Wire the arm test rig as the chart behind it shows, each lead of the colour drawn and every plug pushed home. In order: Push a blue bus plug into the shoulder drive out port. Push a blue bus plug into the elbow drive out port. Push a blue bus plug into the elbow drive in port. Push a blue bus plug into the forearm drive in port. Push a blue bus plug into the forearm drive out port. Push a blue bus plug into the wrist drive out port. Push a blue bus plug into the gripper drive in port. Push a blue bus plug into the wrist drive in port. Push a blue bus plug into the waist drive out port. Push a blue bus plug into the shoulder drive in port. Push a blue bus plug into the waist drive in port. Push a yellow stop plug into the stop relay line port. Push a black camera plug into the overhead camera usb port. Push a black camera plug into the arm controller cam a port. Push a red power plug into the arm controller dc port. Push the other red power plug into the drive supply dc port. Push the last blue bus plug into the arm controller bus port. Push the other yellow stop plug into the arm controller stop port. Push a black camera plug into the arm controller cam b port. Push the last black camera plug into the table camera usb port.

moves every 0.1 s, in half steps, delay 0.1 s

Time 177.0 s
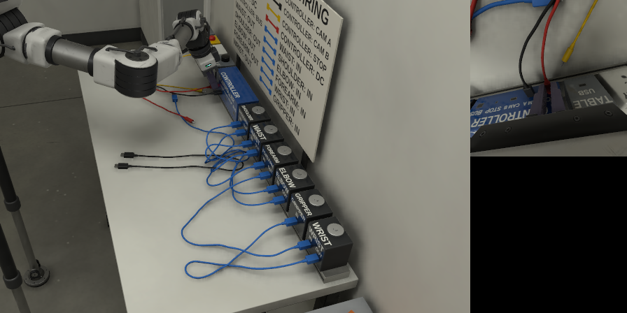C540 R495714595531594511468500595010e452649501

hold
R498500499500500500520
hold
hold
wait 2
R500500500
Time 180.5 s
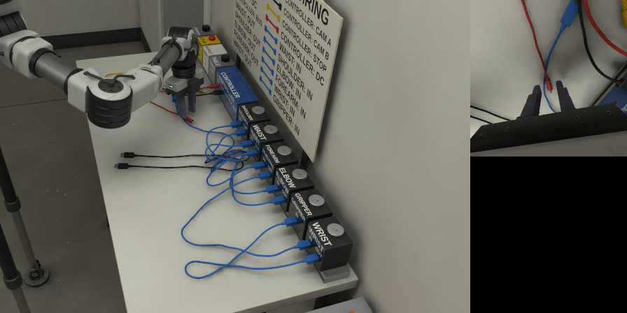C540 R477721562507600495562500579030e440657481

R500510500
hold
hold
R500500500500500500470
hold
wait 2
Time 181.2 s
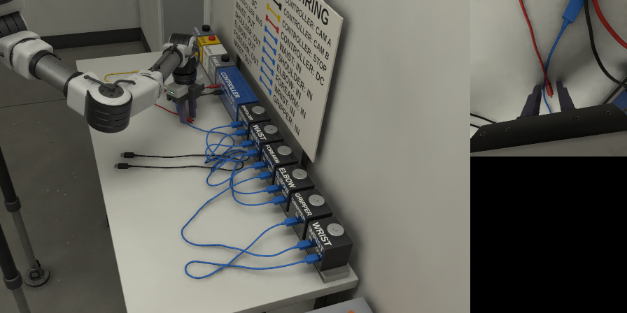C540 R477723562506600495561500579026e440658481

hold
hold
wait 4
R499478502e503482499
R497456508e506474501
R495428527500498500500e517462515
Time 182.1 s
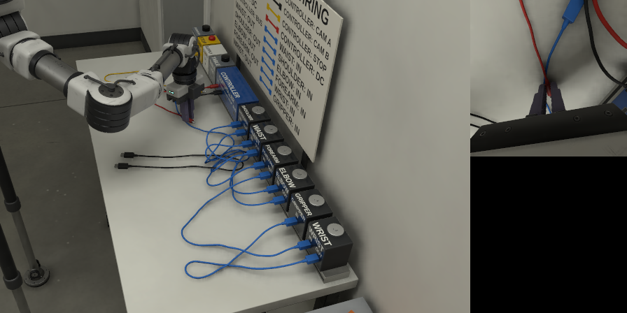C540 R477722562506600495562500579011e440657481

R493422550500492500500e529460537
R493436580500476500500
R491464602500458500500
R490486619500446500500
R491498621501442498500e542494596
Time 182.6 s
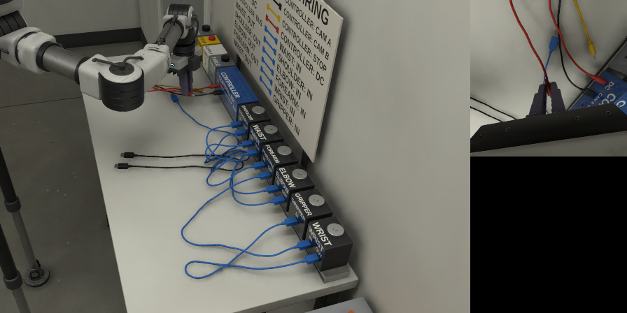C540 R475706580507600496545500590011e450650496

R491502621501440498500e535496599
R489502620501438498500e529494601
R489502620501438498500e523496599
R490506619499440497500e517498605
R502512612500448496500e510500593
